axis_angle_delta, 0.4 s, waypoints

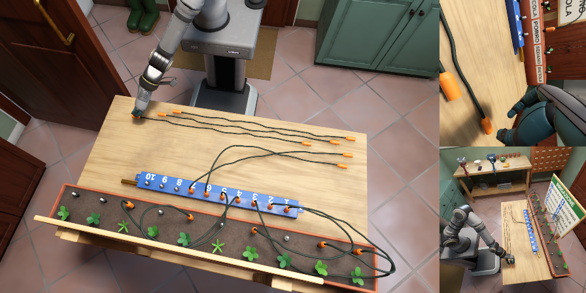R 479 -183 55, 0 -57 -82, 100 -1 0, 12, tips 13 22 105, 13 57 106, 5 36 62. Base. Camera 930 255 892, -40 -12 -91, -21 98 -4

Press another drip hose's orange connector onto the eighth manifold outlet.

position: 0.0 -0.3 -1.8; rotation: -0.51 0.54 0.67 0.7; gripper: 1.1; thumb: 0.0 0.0 0.0; index: 0.0 0.0 0.0; middle: 0.0 0.0 0.0
base: 0.0 0.0 0.0
